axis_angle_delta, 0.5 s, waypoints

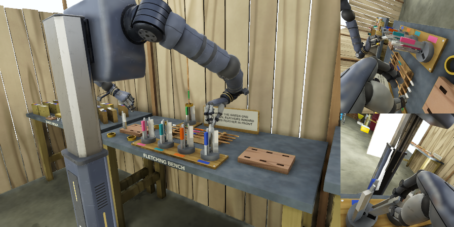R 424 -205 924, -45 -2 -89, -81 43 40, 6, tips 15 35 124, 23 56 125, 7 56 126, -10 42 56, -22 41 51. L 369 352 937, 51 -25 -82, 23 96 -15, 22, tips 15 -29 124, 24 -66 125, 6 -65 125, -10 -40 66, -21 -39 59. Base. Camera -421 -744 1221, 70 67 -24, 68 -73 -6

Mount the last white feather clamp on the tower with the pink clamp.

right position: -0.3 -0.3 -0.9; rotation: 0.01 -0.15 0.99 1.0; gripper: 0.0; thumb: 0.3 2.4 -1.0; index: -0.2 -1.1 -0.4; middle: -0.2 -1.3 -0.6; ring: 0.0 0.0 0.0; little: 0.0 0.0 0.0
left position: 0.4 5.8 -0.2; rotation: 0.38 0.00 -0.93 42.6; gripper: 2.2; thumb: 0.0 0.0 0.0; index: 0.0 0.1 0.0; ring: 0.0 0.0 -0.1; little: 0.0 0.0 0.0
base: 0.0 0.0 0.0
